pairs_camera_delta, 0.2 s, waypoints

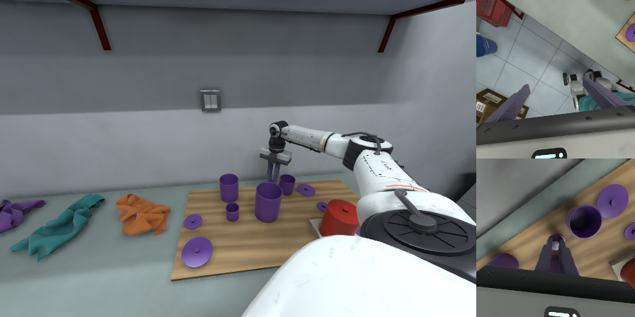R 164 105 765, 1 86 52, 83 29 -48, 16. L -394 215 -28, 0 86 51, 68 -38 63, 128. Base. Head -47 31. Camera 580, 0 -86 -51

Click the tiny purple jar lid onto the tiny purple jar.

R: position x=+2 y=+12 z=-9 rotation rx=-0.5 ry=+4.0 rz=+3.0 grip=-16 | L: position x=+0 y=-1 z=+0 | base forward=+0 left=+0 turn_left=+0.0
